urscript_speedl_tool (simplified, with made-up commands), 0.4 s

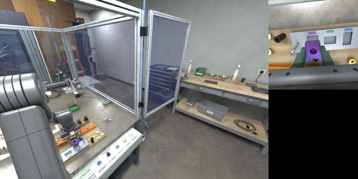R -408 612 476, 0 100 0, -67 0 -74, 35. Base. Camera 707, 0 42 91, 100 0 0

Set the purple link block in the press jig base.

speedl(in_tool([0.001, 0.001, 0.056, 0.00, 0.01, -0.01]), a=5)
rq_move(197)
set_base([0.000, 0.000, 0.000])
